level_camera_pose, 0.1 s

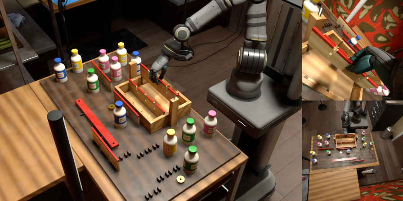R 31 842 1021, -4 100 0, -84 -4 -55, 1, tips 13 31 104, 21 45 106, 6 46 105. Base. Camera 977, 0 68 73, 100 0 0
R508710505496600500416496445001t500500500i500500500m500500500 B500500500

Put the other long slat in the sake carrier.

R508712505496600500416496445000t500506498i498495499m500499499
